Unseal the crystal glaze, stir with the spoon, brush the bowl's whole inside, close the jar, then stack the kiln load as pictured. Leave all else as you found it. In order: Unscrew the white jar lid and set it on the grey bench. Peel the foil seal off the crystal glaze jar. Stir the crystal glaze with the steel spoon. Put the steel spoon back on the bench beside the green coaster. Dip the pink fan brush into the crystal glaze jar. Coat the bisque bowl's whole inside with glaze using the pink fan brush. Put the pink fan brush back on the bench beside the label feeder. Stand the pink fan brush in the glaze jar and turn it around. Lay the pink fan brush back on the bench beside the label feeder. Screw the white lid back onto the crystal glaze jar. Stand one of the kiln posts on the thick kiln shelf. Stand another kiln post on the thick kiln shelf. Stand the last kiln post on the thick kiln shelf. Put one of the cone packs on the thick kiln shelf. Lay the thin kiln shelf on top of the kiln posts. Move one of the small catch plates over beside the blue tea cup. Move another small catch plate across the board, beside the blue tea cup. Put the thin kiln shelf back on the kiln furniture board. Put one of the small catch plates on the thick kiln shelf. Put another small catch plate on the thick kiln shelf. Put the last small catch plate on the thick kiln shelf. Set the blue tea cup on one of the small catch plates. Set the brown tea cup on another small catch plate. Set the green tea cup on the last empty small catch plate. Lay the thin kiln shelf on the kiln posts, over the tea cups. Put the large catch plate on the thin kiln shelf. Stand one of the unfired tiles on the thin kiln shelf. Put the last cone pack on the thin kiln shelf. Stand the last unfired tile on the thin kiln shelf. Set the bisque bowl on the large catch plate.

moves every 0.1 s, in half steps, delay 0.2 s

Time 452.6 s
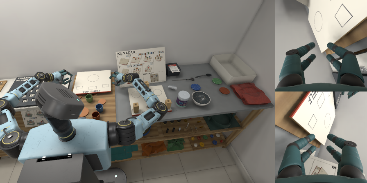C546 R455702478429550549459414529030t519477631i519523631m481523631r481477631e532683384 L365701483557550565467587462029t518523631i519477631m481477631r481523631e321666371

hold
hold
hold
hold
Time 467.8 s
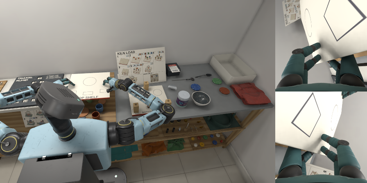C546 R445694456429546553460411524008t518483629i519507630m481505629r481482631e541678376 L382693452557546568467589467008t518516629i519492629m481493629r481515631e309648352

hold
hold
hold
hold
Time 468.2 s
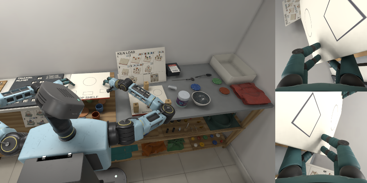C546 R445693456429546553460411524008t518483629i519507630m481505629r481482631e541678376 L382693452557546568467589467008t518516629i519492629m481493629r481515631e309648352

hold
hold
hold
hold
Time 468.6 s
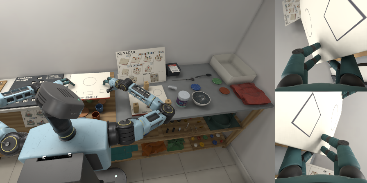C546 R445694456429546553460411524008t518483629i519507630m481505629r481482631e541678376 L382693452557546568467589467008t518516629i519492629m481493629r481515631e309648352

Lt500484493i500525486m500520489r500462472
hold
hold
hold
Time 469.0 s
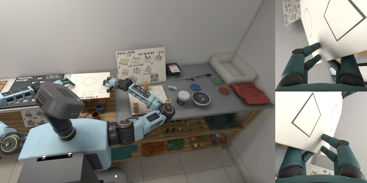C546 R445694456429546553460411524008t518483629i519507630m481505629r481482631e541678376 L382693452557546568467589467008t519516629i519492629m481493629r481515631e309648352

hold
hold
hold
hold
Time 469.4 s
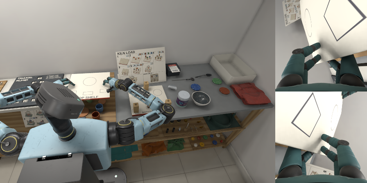C546 R445694456429546553460411524008t518483629i519507630m481505629r481482631e541678376 L382693452557546568467589467008t519516629i519492629m481493629r481515631e309648352

hold
hold
hold
hold
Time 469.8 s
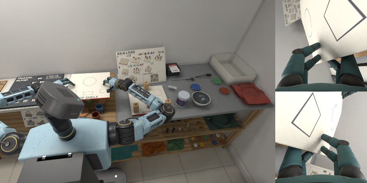C546 R445694456429546553460411524008t518483629i519507630m481505629r481482631e541678376 L382693452557546568467589467008t519516629i519492629m481493629r481515631e309648352

hold
hold
hold
hold
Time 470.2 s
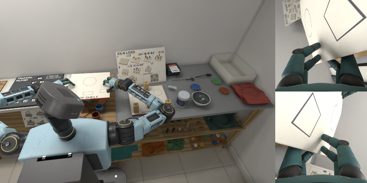C546 R445694456429546553460411524008t518483629i519507630m481505629r481482631e541678376 L382693452557546568467589467008t519516629i519492629m481493629r481515631e309648352

Rt500517493m499482491
hold
hold
hold
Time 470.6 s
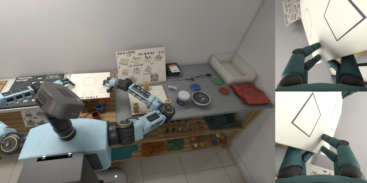C546 R445694456429546553460411524008t519483629i519507630m481505629r481482631e541678376 L382693452557546568467589467008t519516629i519492629m481493629r481515631e309648352

hold
hold
hold
hold
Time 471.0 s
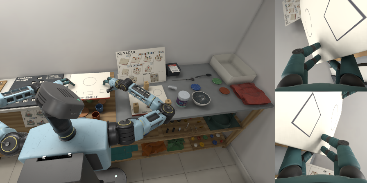C546 R445694456429546553460411524008t519483629i519507630m481505629r481482631e541678376 L382693452557546568467589467008t519516629i519492629m481493629r481515631e309648352

hold
hold
B499497500
B498491500
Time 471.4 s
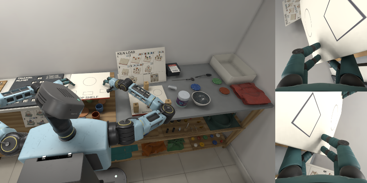C546 R445694456429546553460411524008t519483629i519507630m481505629r481482631e541678376 L382693452557546568467589467008t519516629i519492629m481493629r481515631e309648352

B497482501
B496474501
B495466501
B493459502
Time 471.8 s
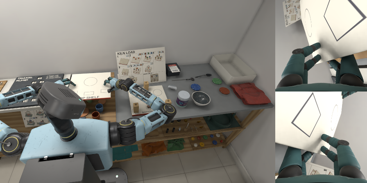C546 R451693455429546553460411523008t519483629i519507630m481505629r481482631e549678376 L388693451557546568468589467008t519516629i519492629m481493629r481515631e316648351

B492452503
B491447502
Li500525485m500519490 B491442502
B490438503
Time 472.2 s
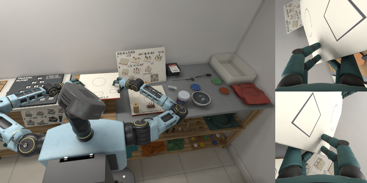C546 R468693455428546552460411523008t519483629i519507630m481505629r481482631e569678376 L405693450557546568468589467008t519516629i519492629m481493629r481515631e337648350

B489435503
B489434503
B489433503
B489433503
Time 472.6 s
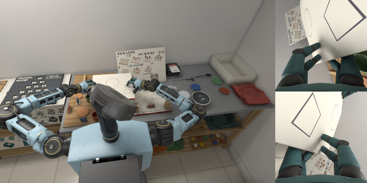C546 R499694454428546552460411523008t519483629i519507630m481505629r481482631e596678376 L436693449556546569468589467008t519516629i519492629m481493629r481515631e365648348

B489435503
B489437502
B490441502
B491445502
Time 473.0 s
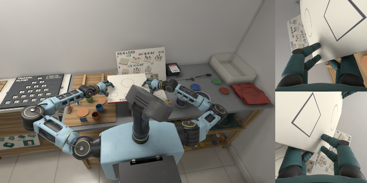C546 R523694453427546551460411523008t519483629i519507630m481505629r481482631e625678376 L460693448556546569468589466008t519516629i519492629m481493629r481515631e394648346

B492451502
B493457502
B494464502
B496472502
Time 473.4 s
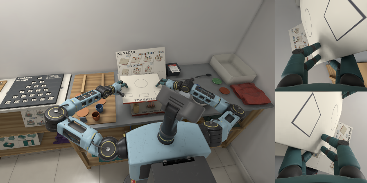C546 R546694453427546551460411522008t519483629i519507630m481505629r481482631e647678376 L484693447555546569468589466008t519516629i519492629m481493629r481515631e416648345

B497480501
B498488500
Ri499473484
hold
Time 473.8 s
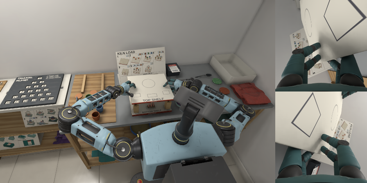C546 R557694453427546550460411522008t519483629i519507630m481505629r481482631e656678377 L495693447555546570468589466008t519516629i519492629m481493629r481515631e425648344

hold
L500494494
hold
hold
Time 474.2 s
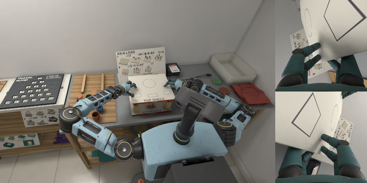C546 R557694453427546550459411522008t519483629i519507630m481505629r481482631e656678377 L494693447555546570469589466008t519516629i519492629m481493629r481515631e425648345

hold
hold
R500494494500500497500i499472483m499481490
hold
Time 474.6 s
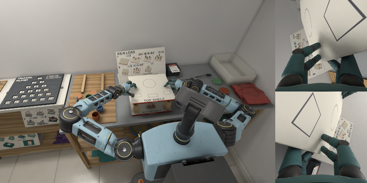C546 R557694453427546550459411522008t519483629i519507630m481505629r481482631e656678377 L494693447555546570468589466008t519516629i519492629m481493629r481515631e425648345

hold
Ri499473484m499481490
hold
hold
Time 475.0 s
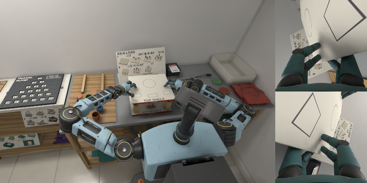C546 R557693453427546550460411522008t519483629i519507630m481505629r481482631e656678377 L494693447555546570468589466008t519516629i519492629m481493629r481515631e425648344

hold
hold
hold
hold
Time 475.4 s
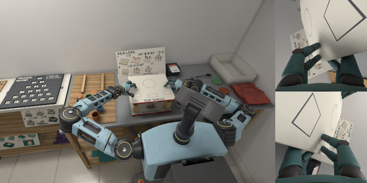C546 R557693453427546550460411522008t519483629i519507630m481505629r481482631e656678377 L494693447555546570468589466008t519516629i519492629m481493629r481515631e425648344

hold
hold
hold
hold
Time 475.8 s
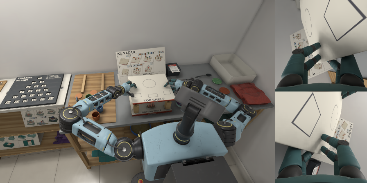C546 R557693453427546550460411522008t519483629i519507630m481505629r481482631e656678377 L494693447555546570468589466008t519516629i519492629m481493629r481515631e425648344

hold
hold
hold
hold
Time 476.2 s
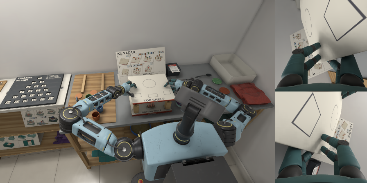C546 R557693453427546550460411522008t519483629i519507630m481505629r481482631e656678377 L494693447555546570468589466008t519516629i519492629m481493629r481515631e425648344

hold
hold
hold
hold
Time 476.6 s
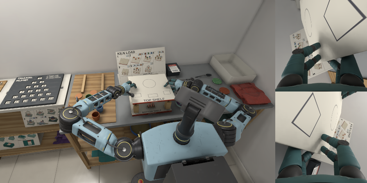C546 R557693453427546550460411522008t519483629i519507630m481505629r481482631e656678377 L494693447555546570468589466008t519516629i519492629m481493629r481515631e425648344

hold
hold
hold
hold
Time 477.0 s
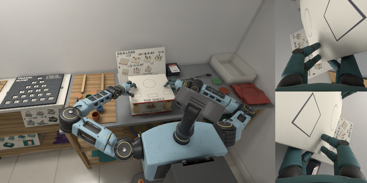C546 R557693453427546550460411522008t519483629i519507630m481505629r481482631e656678377 L494693447555546570468589466008t519516629i519492629m481493629r481515631e425648344

hold
hold
Ri499473484m499481490
Ri499473484m499481489
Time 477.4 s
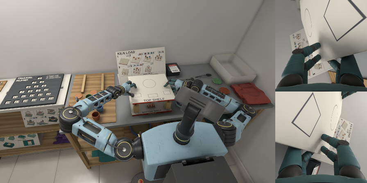C546 R557693453427546550460411522008t519483629i519507630m481505629r481482631e656678377 L494693447555546570468589466008t519516629i519492629m481493629r481515631e425648344

Ri499473484m499481489
Ri499473484m499481489
Ri499473484m499481490
Ri499473484m499481490
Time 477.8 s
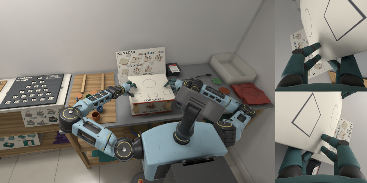C546 R557693453427546550460411522008t519483629i519507630m481505629r481482631e656678377 L494693447555546570468589466008t519516629i519492629m481493629r481515631e425648345

Ri499473484m499481490
Ri499473484m499481489
Ri499473484m499481489 Li501524486m500520489
Ri499473484m499481489
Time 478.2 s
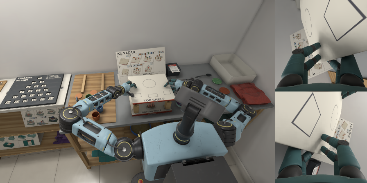C546 R557693453427546550460411522008t519483629i519507630m481505629r481482631e656678377 L494693447555546570468589466008t519516629i519492629m481493629r481515631e425648344

Ri499473484m499481489
Ri499473484m499481489
Ri499473484m499481489
Ri499473484m499481489
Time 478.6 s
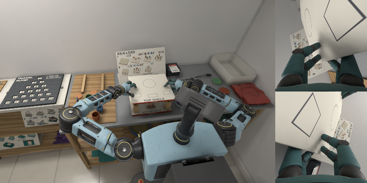C546 R557693453427546550460411522008t519483629i519507630m481505629r481482631e656678377 L494693447555546570468589466008t519516629i519492629m481493629r481515631e425648345

Ri499473484m499481489
Ri499473484m499481489
Ri499473484m499481489
Ri499473484m499481489
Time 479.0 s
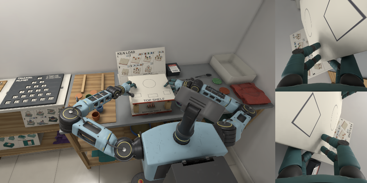C546 R557693453427546550460411522008t519483629i519507630m481505629r481482631e656678377 L494693447555546570468589466008t519516629i519492629m481493629r481515631e425648345

Ri499473484m499481489
Ri498473484m499481489
Ri498473484m499481489
Ri498473484m499481489
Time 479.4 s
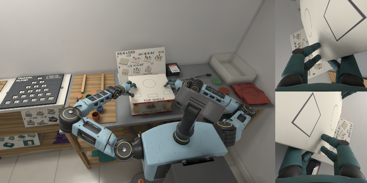C546 R557693453427546550460411522008t519483629i519507630m481505629r481482631e656678377 L494693447555546570468589466008t519516629i519492629m481493629r481515631e425648345

Ri498473484m499481489
Ri498473484m499481489
Ri498473484m499481489
Ri498473484m499481489
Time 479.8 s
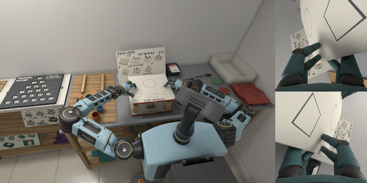C546 R557693453427546550460411522008t519483629i519507630m481505629r481482631e656678377 L494693447555546570468589466008t519516629i519492629m481493629r481515631e425648345

Ri498473484m499481489
Ri498474484m499481489
Ri498474484m499481489
Ri498474484m499481489
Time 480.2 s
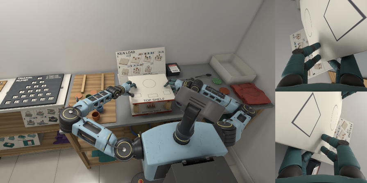C546 R557693453427546550460411522008t519483629i519507630m481505629r481482631e656678377 L494693447555546570468589466008t519516629i519492629m481493629r481515631e425648345

R496504499i498474484m499481489 L496504499
R485526505501502496500i498474485m499481490 L485528505
R479544508i498474485m499481490 L479546508
R483548504i498474484m499481489 L482548505
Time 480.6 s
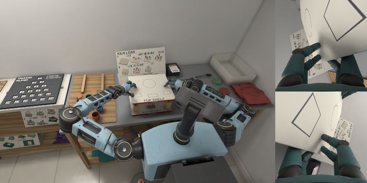C546 R556695453427546551460411522008t519483629i519507630m481505629r481482631e655679377 L493695447555546570468589466008t519516629i519492630m481493629r481515631e425649345

R493540499i498474484m499481489 L492538500
R501528493i498474484m499481489 L500528494500502503500
R504518493i498474485m499481489 L503518494
R503508494i498474485m499481489
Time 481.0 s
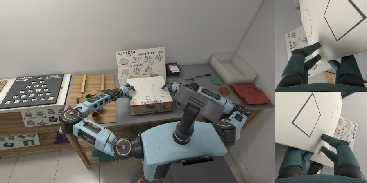C546 R554703455427546551459411522008t519483629i519507630m481505629r481482631e654683378 L491704449555546569469589466008t519516629i519492629m481493629r481515631e425655346

Ri498474485m499481489 L500500494
Ri498473484m499480489
Ri498474485m499480489
Ri498474485m499480489
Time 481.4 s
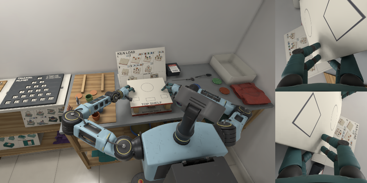C546 R554705454427546551460411522008t519483629i519507630m481505629r481483631e654683378 L491705448556546569469589467008t519516629i519492630m481493629r481515631e425656346

R500502497501500499500t500512495i499480489m499485492r500530482 L500500497500500500500t500488495i501519490m500516492r500469481
Rt500504499i499493497m500495498r500511496 Lt500496499i500507498m500506498r500489496
Rt500499500i500501500m500501500r500499500 Lt500501500i500499500m500499500r500501500
Rt500497500i500503500m500503500r500497500 Lt500503500i500497500m500497500r500503500
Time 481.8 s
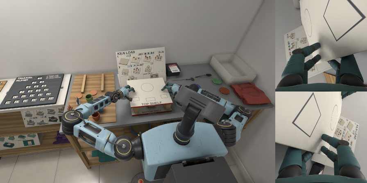C546 R554705454427545551460411521009t519483629i519508630m481506629r481483631e654683377 L491705448556545570470589467008t519516629i519492630m481493629r481516631e424657346

R499502499t500495500i500504500m500505500r500495500 L501502499t500505500i500495500m500495500r500505500
Rt500491501i500515500m500517501r500493500 Lt500509500i500486500m500484500r500507499
R499502499499500499500t500493502i500517500m500519501r500495500 Lt500508501i500484500m500482500
Rt500498501m500515501r500498500 Lt500502501i500489500m500488501
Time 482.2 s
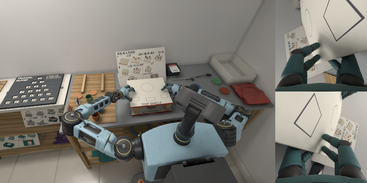C546 R554705454427546551459411521016t519479629i519512631m481510630r481479631e653684378 L491706448556545569469589467016t519520629i519488630m481489630r481520632e425657347

R501498501i500505500m500506500 L497498495t500499501i500496501m500495501r500501500
R504494517t500502500m500500501 L484494485t500498501m500500501
R505492537i500498500m500499500 L469492475
R513492549 L457492467
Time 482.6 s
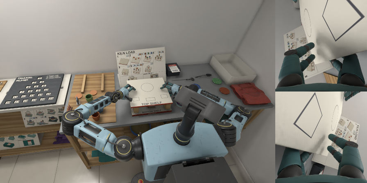C546 R554706455427546551459411522034t519475631i519526631m481525631r481475631e653684378 L490706448556546569469589467032t519524631i519476631m481475631r481524631e424657345

R523492553 L454490464
R535494548 L457472467
R544492544 L467446473
R543474539 L481418483
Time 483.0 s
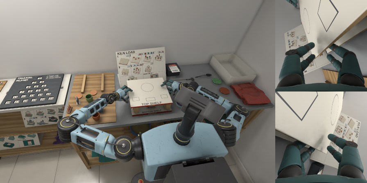C546 R556705464427546550459412522033t519476631i519525631m481524631r481476631e650684381 L483704443555546570469589467032t519524631i519476631m481476631r481524631e420660336

R534450531 L494406492
R521420519 L500428497
R510408507
R503428500
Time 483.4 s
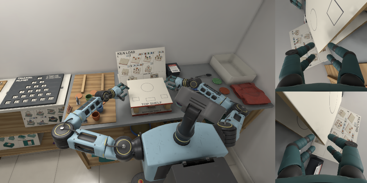C546 R563699470427546550459411522032t519476631i519525631m481524631r481476631e650681382 L480691440556546570468589467032t518524631i519476631m481476631r481524631e419658331

hold
hold
hold
hold
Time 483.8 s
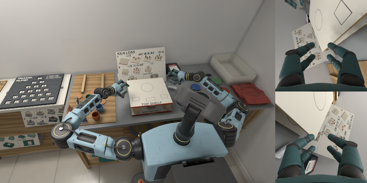C546 R564688471427546551459412522032t519476631i519525631m481524631r481476631e650679384 L479688440556546569469589467032t518524631i519476631m481476631r481524631e419657331

hold
hold
L500500500
L500500503
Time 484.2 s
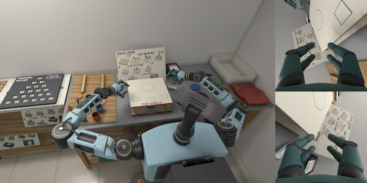C546 R564688471427546551459411522032t519476631i519525631m481524631r481476631e650679384 L479688440556546569469589467032t519524631i519476631m481476631r481524631e419657331

hold
hold
hold
hold
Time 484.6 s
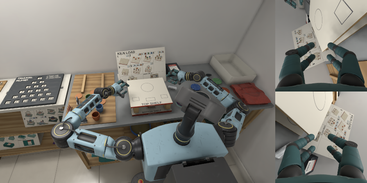C546 R564688471427546551459411522032t519476631i519525631m481524631r481476631e650679384 L479689441556546569469589467032t519524631i519476631m481476631r481524631e420657332

hold
hold
hold
hold
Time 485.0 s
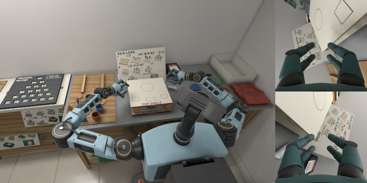C546 R564688471427546551459411522032t519476631i519525631m481524631r481476631e650679384 L479688441556546569469589467032t519524631i519476631m481476631r481524631e420657332

hold
hold
hold
hold
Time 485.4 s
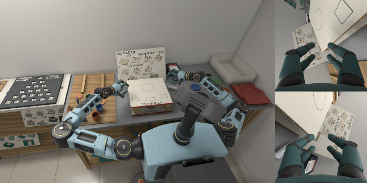C546 R564688471427546551459411522032t519476631i519525631m481524631r481476631e650679384 L479688441556546569469589467032t519524631i519476631m481476631r481524631e420657332

hold
hold
hold
hold
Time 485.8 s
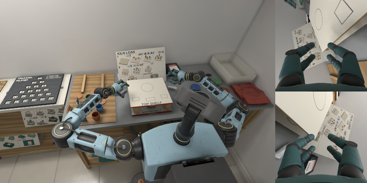C546 R564688471427546551459411522032t519476631i519525631m481524631r481476631e650679384 L479688441556546569469589467032t519524631i519476631m481476631r481524631e420657332

hold
hold
B501502500
B505510500
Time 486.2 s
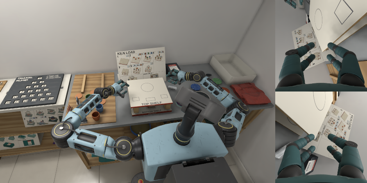C546 R564688471427546551459411522032t519476631i519525631m481524631r481476631e650679384 L479688441556546569469589467032t519524631i519476631m481476631r481524631e420657332

R499498499 B512522500
B519535500
B524544500
B527550500
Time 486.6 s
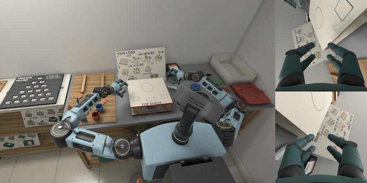C546 R556688474427546551459411522032t519476631i519525631m481524631r481476631e640679387 L471688444555546569468589467032t519524631i519476631m481476631r481524631e410657335

B527552500
B526550499
B523544499
B519535500
